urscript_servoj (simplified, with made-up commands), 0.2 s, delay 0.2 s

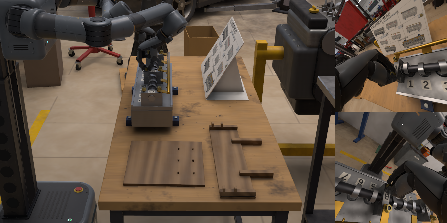R joints 80 36 -68 74 125 -107 -108, 522 -62 187, -7 1 -100, -97 23 7, 8, tips 17 34 124, 25 59 125, 6 58 124, -13 40 67. L joints 59 61 -68 133 37 -103 110, 518 144 188, 6 4 -100, -85 -52 -7, 8, tips 17 -35 124, 25 -61 125, 6 -58 125, -13 -40 66. Torso joints 678. Base. Camera 618 -1826 865, 0 89 -45, 100 1 0
right: servoj([1.4037, 0.6367, -1.1880, 1.2856, 2.1853, -1.8714, -1.8777])
right: rq_move(234)
right: set_thumb([0.017, 0.034, 0.124])
right: set_index([0.025, 0.059, 0.125])
right: set_middle([0.006, 0.058, 0.124])
right: set_ring([-0.013, 0.040, 0.067])
left: servoj([1.0223, 1.0678, -1.1786, 2.3163, 0.6544, -1.8057, 1.9204])
left: rq_move(235)
left: set_thumb([0.017, -0.035, 0.124])
left: set_index([0.025, -0.061, 0.125])
left: set_middle([0.006, -0.058, 0.125])
left: set_ring([-0.013, -0.040, 0.066])
set_torso([0.678])
set_base([0.000, 0.000, 0.0000])

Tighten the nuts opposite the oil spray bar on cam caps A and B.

right: servoj([1.3690, 0.7821, -1.1760, 1.4194, 2.2515, -1.6420, -1.6025])
right: rq_move(255)
right: set_thumb([0.018, 0.044, 0.121])
right: set_index([0.023, 0.050, 0.122])
right: set_middle([0.006, 0.053, 0.122])
right: set_ring([-0.013, 0.041, 0.063])
left: servoj([0.9712, 1.2415, -1.1524, 2.3966, 0.6258, -1.4846, 1.6247])
left: rq_move(255)
left: set_thumb([0.018, -0.046, 0.120])
left: set_index([0.025, -0.056, 0.123])
left: set_middle([0.006, -0.054, 0.122])
left: set_ring([-0.013, -0.040, 0.063])
set_torso([0.674])
set_base([0.000, 0.000, 0.0005])
